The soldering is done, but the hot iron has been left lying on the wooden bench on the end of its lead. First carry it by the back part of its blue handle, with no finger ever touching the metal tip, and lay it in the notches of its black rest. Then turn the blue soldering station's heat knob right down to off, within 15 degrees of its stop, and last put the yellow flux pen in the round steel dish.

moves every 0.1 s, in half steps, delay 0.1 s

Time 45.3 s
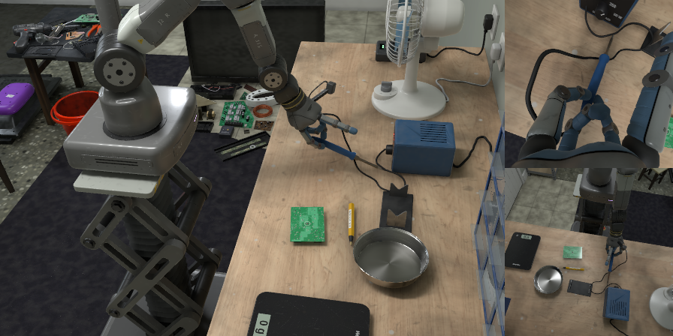C538 R529704533550586504456529415007t500496617i600500604m500517627r517500579e473593526

hold
R487510501496498501500
R478526505491494502500
R473538509488492505500
R475544510488490507500
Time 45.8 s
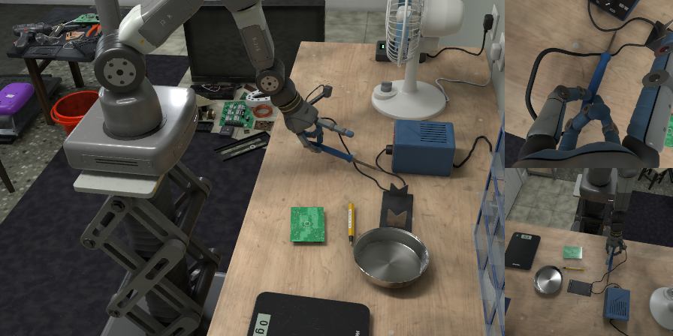C538 R525709534548588501459523412007t500496617i600500604m500517627r517500579e475596529

R480544507488490507500
R486542505488490505500
R493532502489492503500
R496524501491494504500
R496514501495496503500
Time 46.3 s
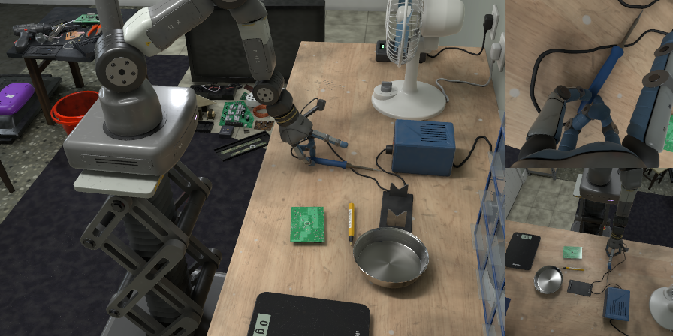C538 R523719535544590495465512407007t500496617i600500604m500517627r517500579e478603533

R498508499
R498502499
Rt500497504
Rt500496504
Rt500497504
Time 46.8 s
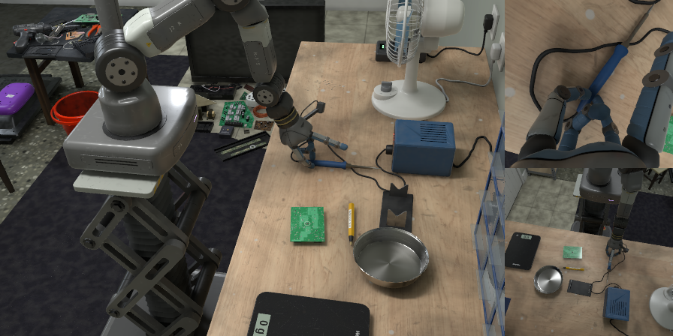C538 R522721535544590494466511407008t500494619i600500604m500515627r517500579e479605534

Rt500500501
Rt500489501m500506500
Rt500489501
Rt500489501
Rt500490500m500506500
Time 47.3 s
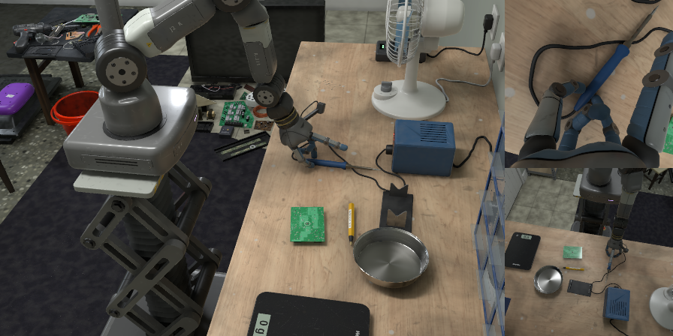C538 R523721535543590494466511407019t500483622i600500604m500515625r517500579e479605534

Rt500498498m500506499
Rt500502497m500506499
hold
Rt500503500m500501500
Rt500499503m500499500
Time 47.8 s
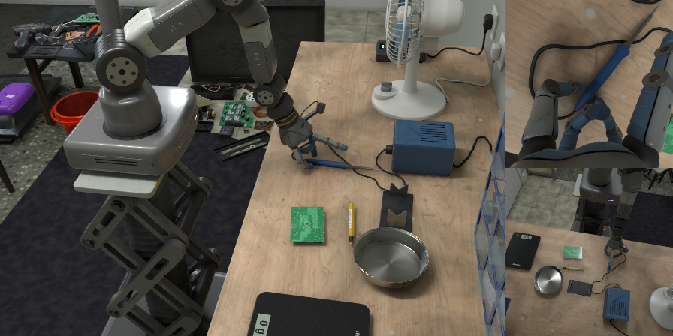C538 R522721535543590494466511407027t500481620i600500604m500522624r517500579e479605534

Rt500499503m500498499
hold
hold
R510498492495496503500
R519500491490494506500
R521500491490494506500
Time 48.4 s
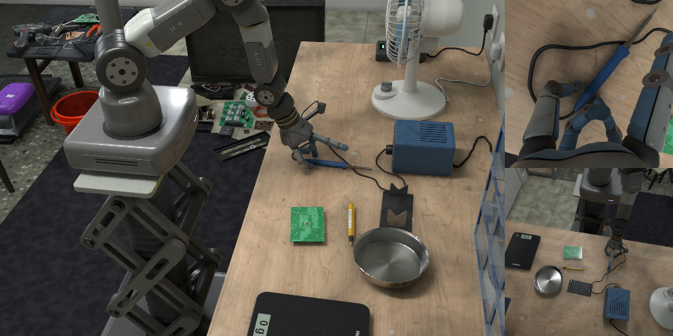C538 R523721535543590494467509406026t500480623i600500604m500520623r517500579e480605534

R516498494493496504500
R507498496497498503500
hold
hold
hold
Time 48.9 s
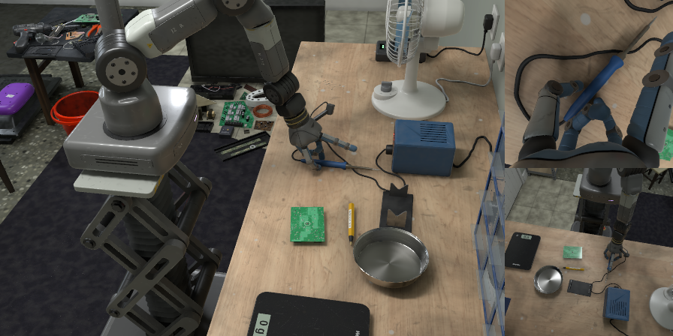C538 R527722534539591490470503405026t500480623i600500604m500520623r517500579e480607533

Rt500510500m500494500
hold
Rm500494501
Rm500493500
Rt500503499m500493500
Rt500507497m500493499
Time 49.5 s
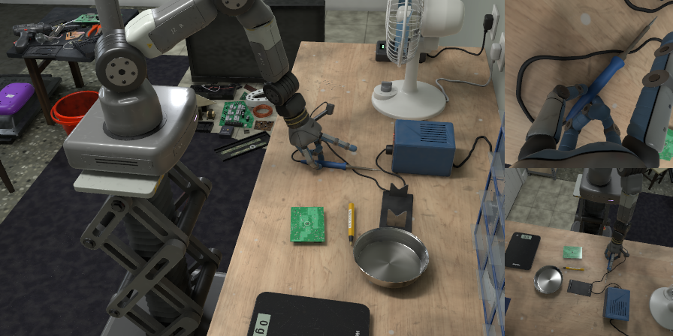C538 R527722534539591490470503405013t500488624i600500604m500515625r517500579e480607533

Rt500510494m500491498
Rt500509495m500489496
Rt500507495m500486493
hold
Rt500506496m500486493
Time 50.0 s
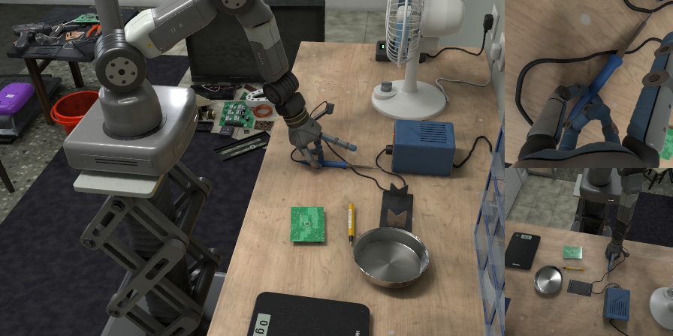C538 R527721534539591490470503405011t500490623i600500604m500514626r517500579e480606533

hold
R498496499t500508495
R498490499
R498482499
R494468498
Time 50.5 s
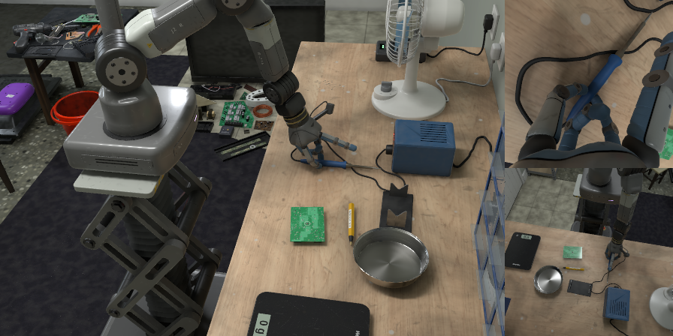C538 R527721534539591490470503405011t500489622i600500604m500513625r517500579e480606533

R492456500
R494452500
R496454499
R496462499
R496472499
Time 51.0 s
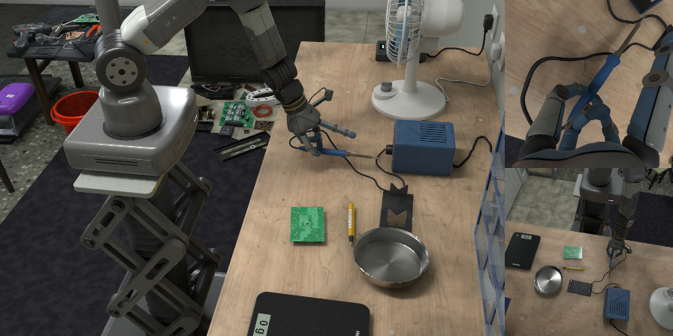C538 R526711534540591491470503405011t500489622i600500604m500513625r517500579e475597532

R496486499
R498494499
hold
hold
hold
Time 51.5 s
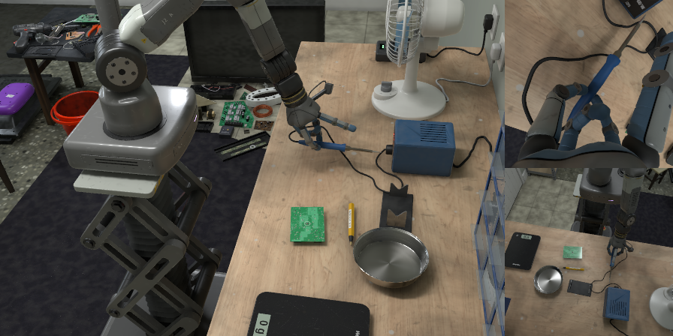C538 R526707534539591491470503405011t500489622i600500604m500513625r517500579e473595532

R497486495
R496474493502506499500
R504470486512524493500
R514474479520542489500
R519480476520546487500
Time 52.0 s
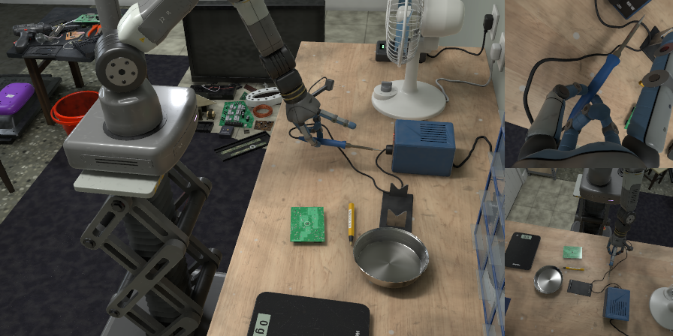C538 R526703533541591491462508408011t500489622i600500604m500513625r517500579e471592531

R521486477518542486500
R523490475516540486500
R528492474517542484500
R533494469516546479500
R538496465516548477500
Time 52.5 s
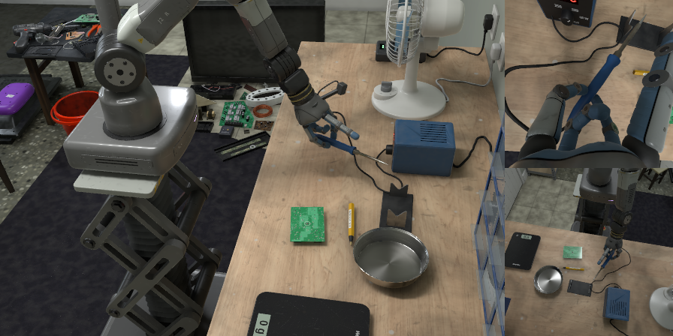C538 R533700526548587488431529433011t500489622i600500604m500513625r517500579e472592527

R543496462515550475500
R546498460513552474500
R547500463509552473500
R547502465506552470500
R550504468504552470500
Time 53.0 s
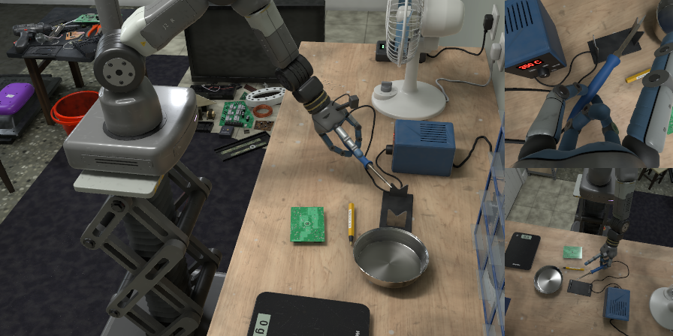C538 R546700516558577473419553475011t500489622i600500604m500513625r517500579e477599526

R554504467502552469500
R561508466498550470500
R562510471497548472500
R554510477495538478500
R544508483496526484500
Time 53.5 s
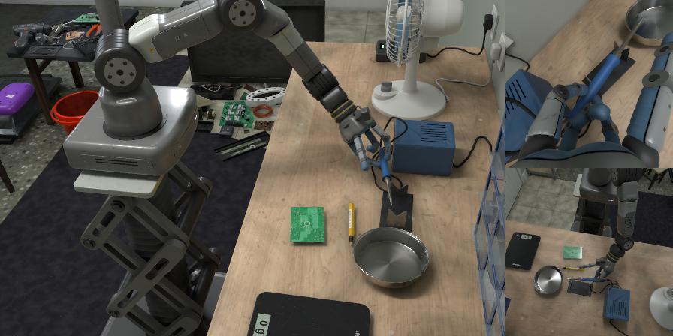C538 R562702506557561445433573513011t500489622i600500604m500513625r517500579e485617530

R533506486496516491500
R523502490497508495500
R512500495
hold
hold
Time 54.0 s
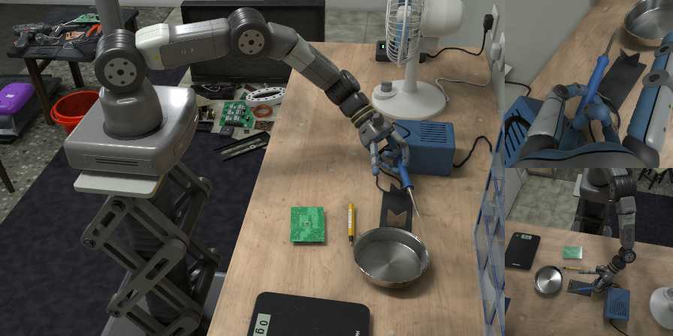C538 R571704503553555436441579520011t500489622i600500604m500513625r517500579e487631531

hold
R494494498506506493500
R490494499510512486500
R487496503511516482500
R485498502511520482500
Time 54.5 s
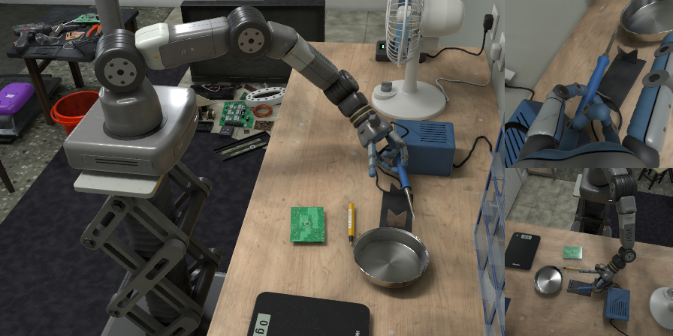C538 R570704503553555435448581526011t500489622i600500604m500513625r517500579e487630531

R487498501510518484500
R489504501509512488500
R492510500506508493500
R494514500503504497500
R498514499
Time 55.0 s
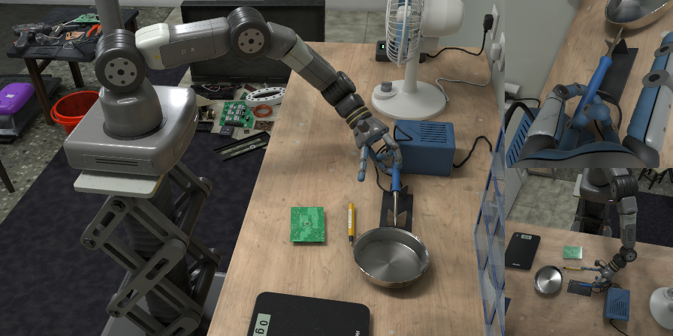C538 R568706504551554433461584539011t500489622i600500604m500513625r517500579e487631532

R498512499
hold
R498500499
hold
hold
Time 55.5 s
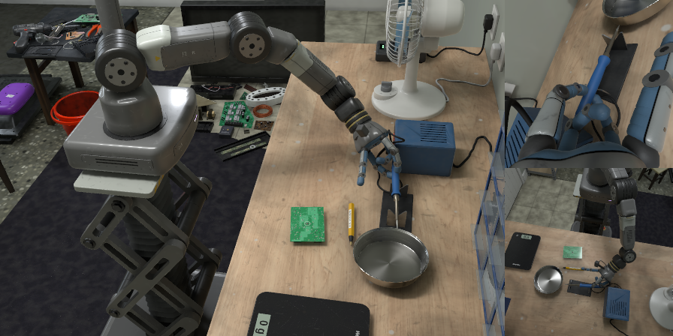C538 R568708504551554433462584539011t500489622i600500604m500513625r517500579e487634532

R501502496498498501500
R506508493495494505500
R508514494492492508500
R510516494491492512500
R505514495491492512500
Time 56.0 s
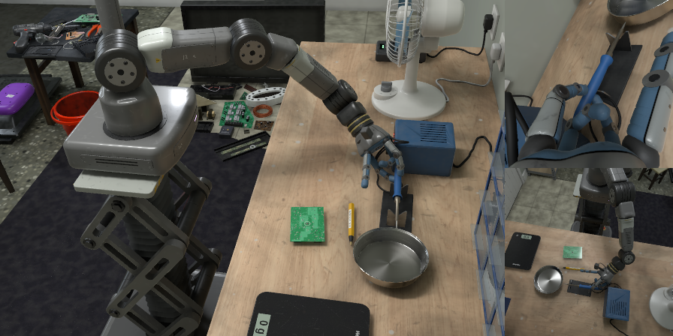C538 R569711503551553433456584533011t500489622i600500604m500513625r517500579e487637532

R503512497491492510500
R501508498494492507500
R499504498497494505500
R499502498
hold
